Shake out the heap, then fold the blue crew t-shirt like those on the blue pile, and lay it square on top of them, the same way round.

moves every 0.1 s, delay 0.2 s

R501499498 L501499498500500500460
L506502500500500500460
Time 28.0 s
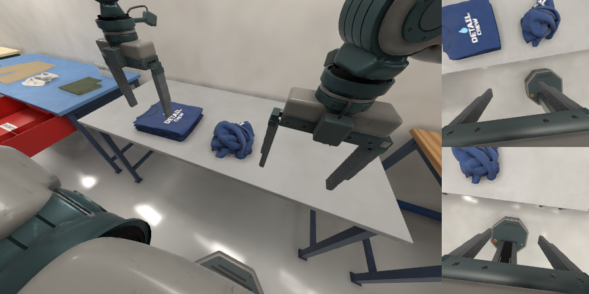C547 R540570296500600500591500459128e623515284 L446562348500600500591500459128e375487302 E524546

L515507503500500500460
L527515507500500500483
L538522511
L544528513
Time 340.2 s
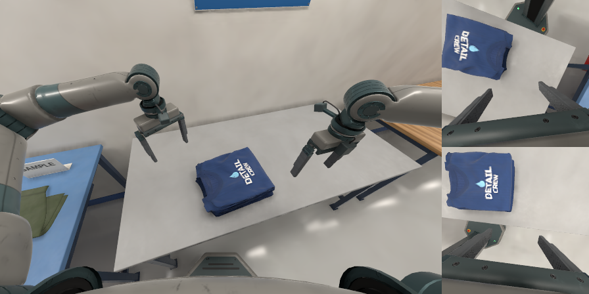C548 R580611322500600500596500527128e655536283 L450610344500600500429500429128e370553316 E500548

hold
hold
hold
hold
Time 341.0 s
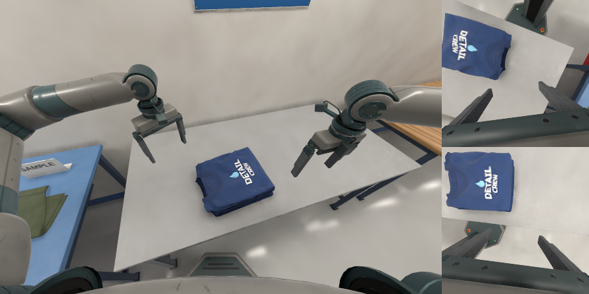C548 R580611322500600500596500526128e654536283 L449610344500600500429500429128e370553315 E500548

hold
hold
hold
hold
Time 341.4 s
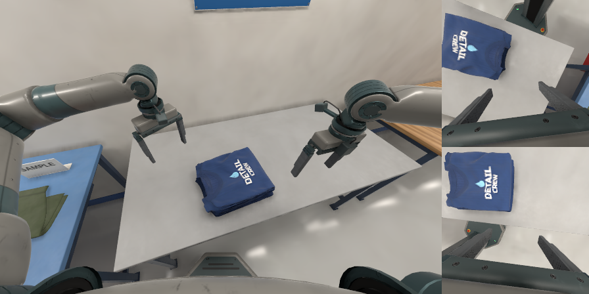C548 R580611322500600500596500526128e654536283 L449610344500600500429500429128e370553315 E500548

done
